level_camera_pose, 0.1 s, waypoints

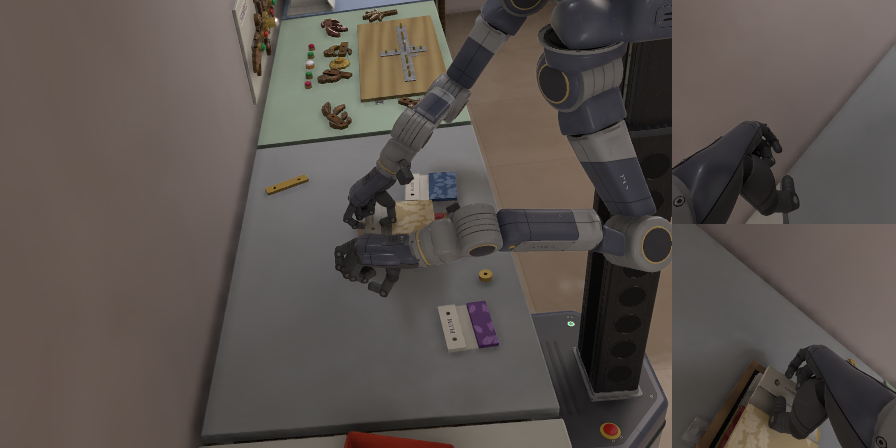R -42 887 1155, 6 100 -2, -100 6 1, 17, tips 18 25 107, 17 69 108, 6 45 63, -10 43 56, -22 42 51. L -73 781 865, -54 84 -4, 81 51 -28, 22, tips 16 -21 107, 17 -72 108, 6 -44 74, -10 -40 66, -22 -39 60. Base. Camera 944, -8 60 80, 99 14 0
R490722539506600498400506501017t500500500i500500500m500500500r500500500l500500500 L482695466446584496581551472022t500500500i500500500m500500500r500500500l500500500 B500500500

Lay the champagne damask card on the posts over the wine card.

R490728539506600497400506501002t500511495i502490495l500500501 Lt501499500i501500500r500500499
